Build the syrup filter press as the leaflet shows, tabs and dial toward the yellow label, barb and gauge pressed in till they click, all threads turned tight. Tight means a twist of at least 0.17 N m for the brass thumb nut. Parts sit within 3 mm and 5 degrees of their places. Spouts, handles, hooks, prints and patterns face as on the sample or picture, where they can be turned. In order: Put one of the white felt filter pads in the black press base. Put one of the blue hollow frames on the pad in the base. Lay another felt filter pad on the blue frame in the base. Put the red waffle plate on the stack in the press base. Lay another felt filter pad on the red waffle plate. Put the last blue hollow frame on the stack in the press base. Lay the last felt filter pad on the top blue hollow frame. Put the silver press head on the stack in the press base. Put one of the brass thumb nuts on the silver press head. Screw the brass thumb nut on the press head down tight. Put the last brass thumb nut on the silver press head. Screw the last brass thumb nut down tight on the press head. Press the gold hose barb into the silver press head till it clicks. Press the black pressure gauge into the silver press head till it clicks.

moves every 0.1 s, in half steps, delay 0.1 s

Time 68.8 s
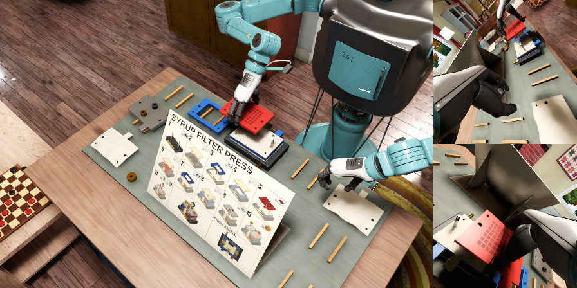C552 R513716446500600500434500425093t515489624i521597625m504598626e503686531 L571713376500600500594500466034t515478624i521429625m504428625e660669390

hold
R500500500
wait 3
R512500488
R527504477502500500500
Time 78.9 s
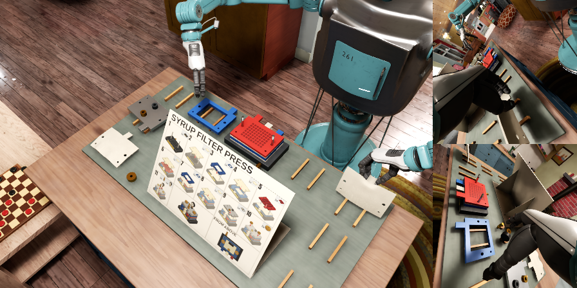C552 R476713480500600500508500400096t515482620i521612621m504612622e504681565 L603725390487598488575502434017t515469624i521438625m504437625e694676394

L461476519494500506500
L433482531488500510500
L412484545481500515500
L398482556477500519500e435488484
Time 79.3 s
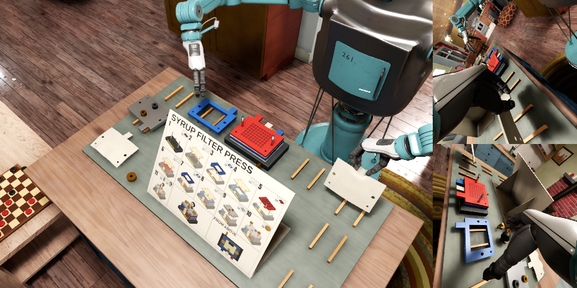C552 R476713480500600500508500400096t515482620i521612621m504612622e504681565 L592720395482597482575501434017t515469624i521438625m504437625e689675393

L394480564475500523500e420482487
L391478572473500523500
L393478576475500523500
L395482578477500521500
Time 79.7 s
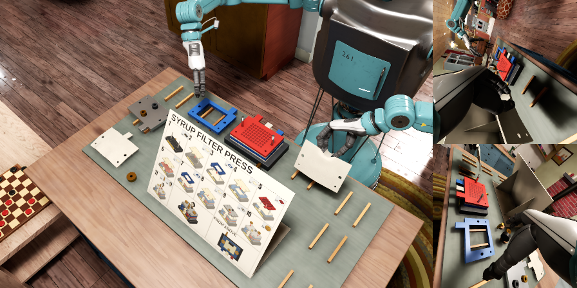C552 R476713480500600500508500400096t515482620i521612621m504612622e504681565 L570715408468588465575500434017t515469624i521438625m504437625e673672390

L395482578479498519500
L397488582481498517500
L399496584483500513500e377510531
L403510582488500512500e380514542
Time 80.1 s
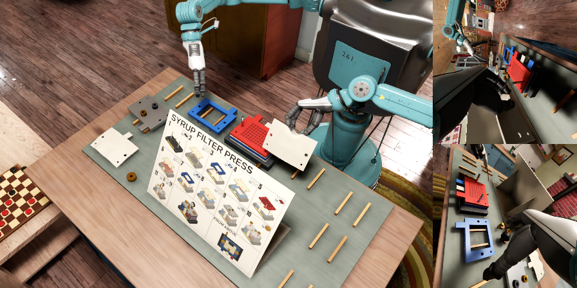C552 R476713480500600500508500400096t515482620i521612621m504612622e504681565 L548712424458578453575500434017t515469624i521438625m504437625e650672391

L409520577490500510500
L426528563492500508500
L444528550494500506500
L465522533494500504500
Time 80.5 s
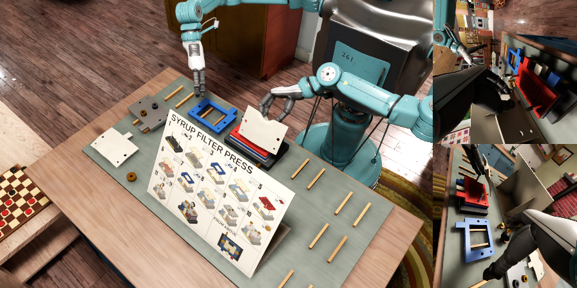C552 R476713480500600500508500400096t515482620i521612621m504612622e504681565 L530715438454572448575500434017t515469624i521438625m504437625e627676400

L479516519496500504500
L490508508
L496504502
L498502500
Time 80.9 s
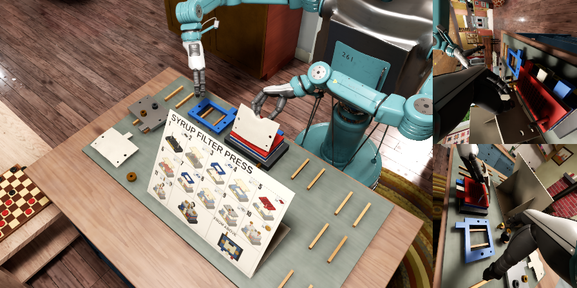C552 R476713480500600500508500400096t515482620i521612621m504612622e504681565 L526718442453570446575500434017t515469624i521438625m504437625e621679405

hold
hold
hold
hold
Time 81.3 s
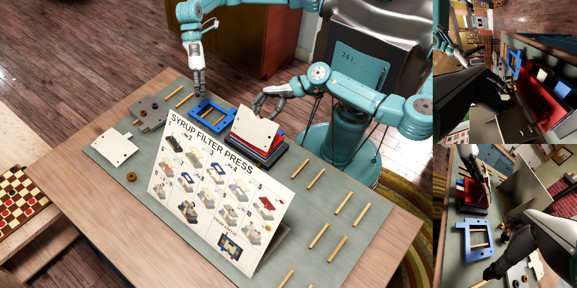C552 R476713480500600500508500400096t515482620i521612621m504612622e504681565 L526718442452569446575500434017t515469624i521438625m504437625e621679405

L504502504
L510504508
L514506513
L517510517
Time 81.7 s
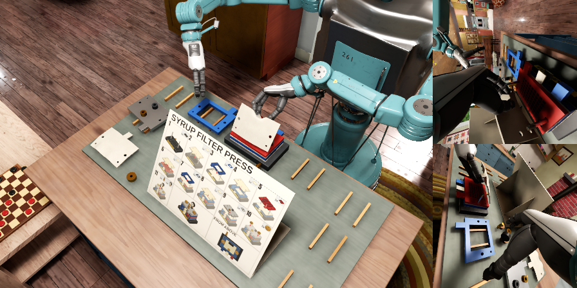C552 R476713480500600500508500400096t515482620i521612621m504612622e504681565 L527719443452569446575500434017t515469624i521438625m504437625e621680405

L519514521500502500500
L519516521
L517518519
L515520517
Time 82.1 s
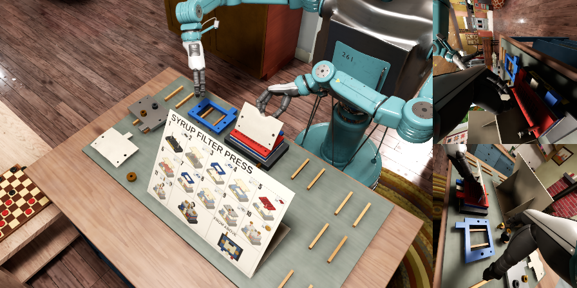C552 R476713480500600500508500400096t515482620i521612621m504612622e504681565 L531722447452569447575500433017t515469624i521438625m504437625e622682405

L511520514e498508504
L510520512
L504518510
L502518508
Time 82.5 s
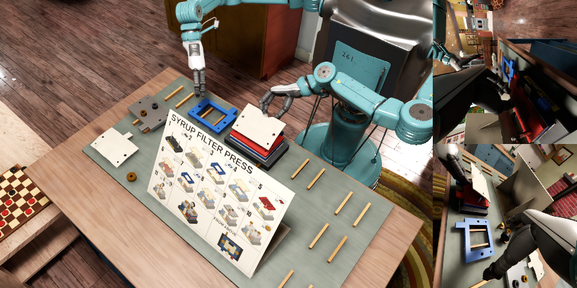C552 R476713480500600500508500400096t515482620i521612621m504612622e504681565 L533726450452569447575500433017t515469624i521438625m504437625e622684405

L502512500
L506508496
L500504498
L494502502
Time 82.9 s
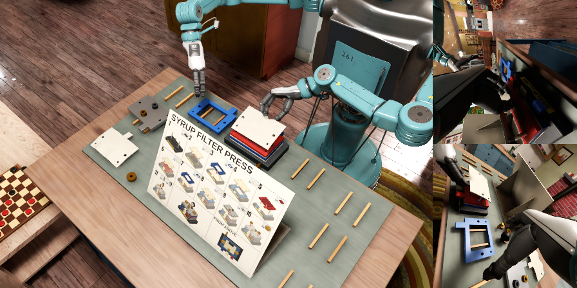C552 R476713480500600500508500400096t515482620i521612621m504612622e504681565 L534728450452570447574500433017t515469624i521438625m504437625e622686405

L496502500
L504504496
R500500500 L504506496
L500508500
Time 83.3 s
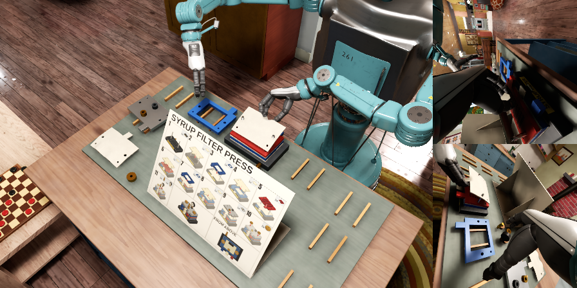C552 R476713480500600500508500400096t515482620i521612621m504612622e504681565 L534729450452570447575500433017t515469624i521438625m504437625e622687405

L498512502
L500512502
L500508500
hold
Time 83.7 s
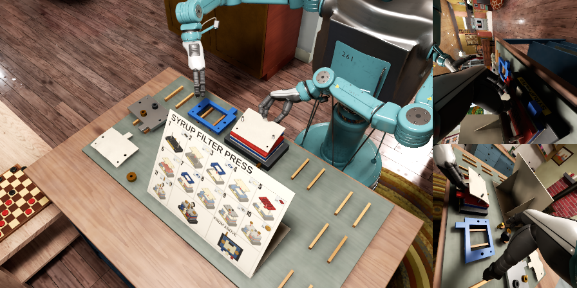C552 R476713480500600500508500400096t515482620i521612621m504612622e504681565 L533731450452570447575500433017t515469624i521438625m504437625e622688406

hold
hold
L500504500508500492500
L500508500519500483500
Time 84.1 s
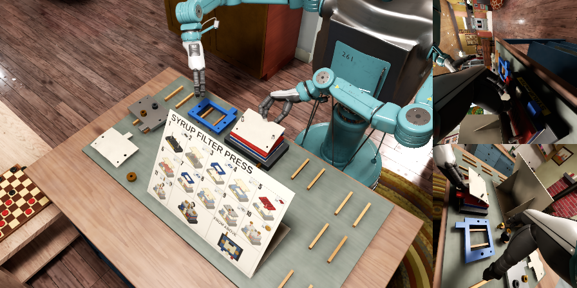C552 R476713480500600500508500400096t515482620i521612621m504612622e504681565 L533731450452570447574500433017t515469624i521438625m504437625e622689406

L500506500533500467500
L502502500548500456500
L498496498554498452500
L496496496552498456500
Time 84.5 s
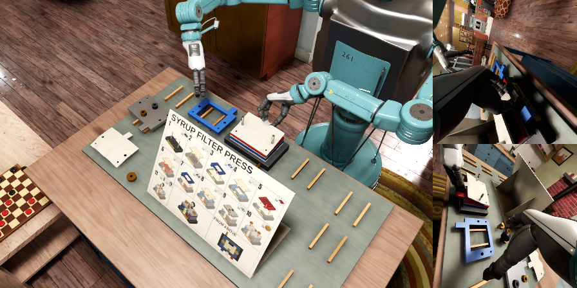C552 R476713480500600500508500400096t515482620i521612621m504612622e504681565 L534733451473591468575499433017t515469624i521438625m504437625e622684405

L496498498541500466500
L498500498529500475500t500491497i500506498m500503499
L500500500517500487500t500497499i500502499m500501500
L500500500506500494500t500501500i500499500m500499500
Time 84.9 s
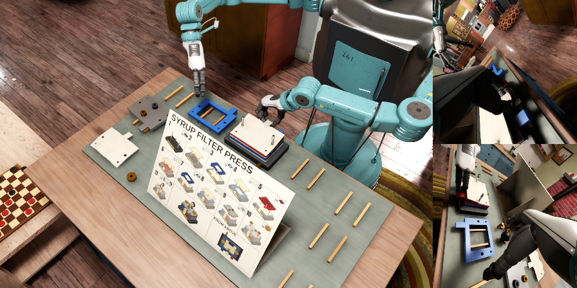C552 R476713480500600500508500400096t515482620i521612621m504612622e504681565 L535733451494600494575500434017t515470624i521438625m504437625e619684407

Lt500501500i500499500m500498500
Lt500501500i500498500m500498500
Lt500502500i500498500m500497500
Lt500505500i500494500m500494500
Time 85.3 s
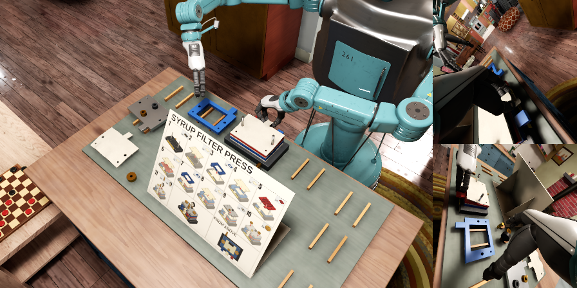C552 R476713480500600500508500400096t515482620i521612621m504612622e504681565 L535733451496600495575500434022t515472624i521435625m504435625e619685407

Lt500506500i500494500
Li500495500m500496500
hold
hold
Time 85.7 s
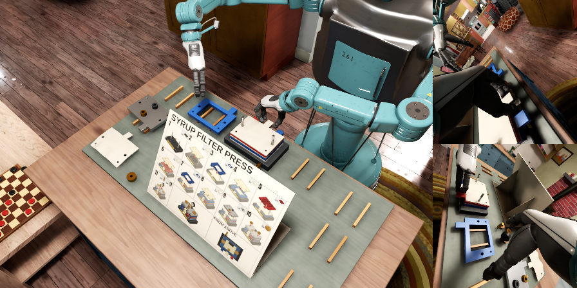C552 R476713480500600500508500400096t515482620i521612621m504612622e504681565 L535733452496600495575500434034t515478624i521429625m504429625e619685407

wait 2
R500508498500508500500 L500486500
R502516496500518500500 L502472498
R504528494500530498500 L508468490
R506540494500540498500 L521472475500498500500e523480479
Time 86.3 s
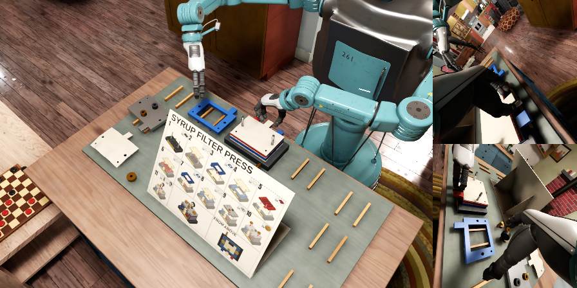C552 R477714480500600500502500400096t515482620i521612621m504612622e504681566 L535730451495600495575500433034t515478624i521429625m504429625e619683407

R508550490500552500500 L538472449500496500500e545480464
R508554488500558502500 L555468426502492500500e564482454
R508552488500558500500 L564464406502490498500
R508550490500554500500 L568464394502488498500
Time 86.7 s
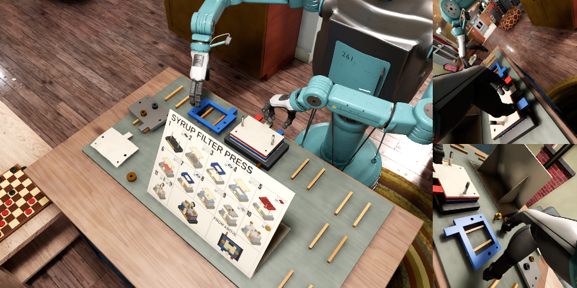C552 R478724478500600500468500405096t515482620i521612621m504612622e506682570 L542724442495600495577500436034t515478624i521429625m504429625e628680400

R506540490500544500500 L564462388502486498500
R504532492500534500500 L560462386502484498500
R502520496500524500500 L556460384502482496500e573478477
R502514498500514500500e498498496 L553462382502480496500e563478484
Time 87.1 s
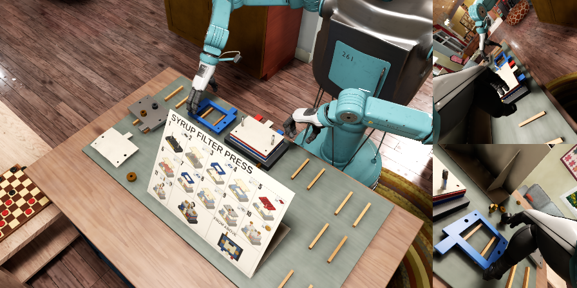C552 R479732476500600500439500421096t515482620i521612621m504612622e505685568 L555716419496600496583501444034t515478624i521429625m504429625e645678392

R500506498500506500500 L549464380502478496500e552482490
L547464380502476498500e544486494
R500502500 L546468384504478498500e538486495
L544472390502480498500
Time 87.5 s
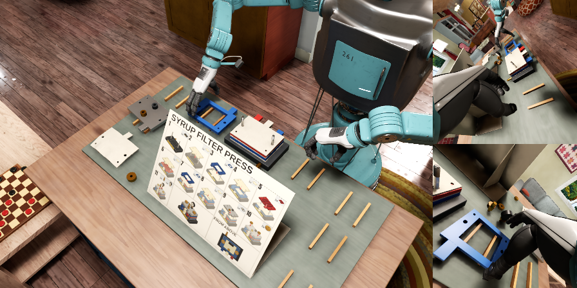C552 R480734476500600500434500425096t515482620i521612621m504612622e505685567 L566708395499600498590500457034t515478624i521429625m504429625e657674390

L540474407502484498500
L533476427502488498500
L524484451500492500500
L513490468
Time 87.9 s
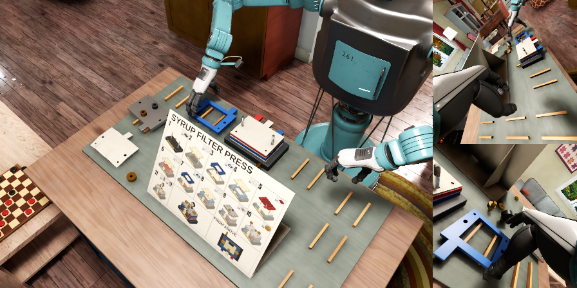C552 R480734476500600500434500425096t515482620i521612621m504612622e505685567 L575703375500600500595500468034t515478624i521429625m504429625e661671390

L507496486
L502498496500498498500
L500500500
hold
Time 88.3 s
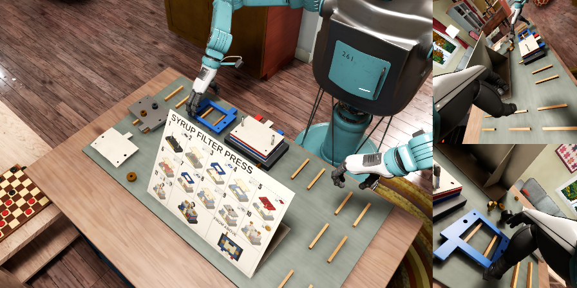C552 R480734476500600500434500425096t515482620i521612621m504612622e505685567 L577701371500600500596500470034t515478624i521429625m504429625e661671390

hold
R510506492
R521512485
R529520477500502500500
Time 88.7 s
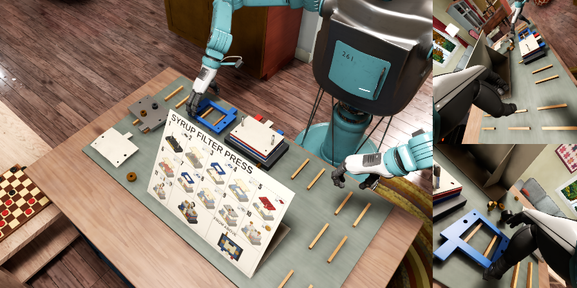C552 R480735475500600500434500425096t515482620i521612621m504612622e505685566 L577701371500600500596500471034t515478624i521429625m504429625e661671390

R531524473
R525530479
R512532490
R504528498
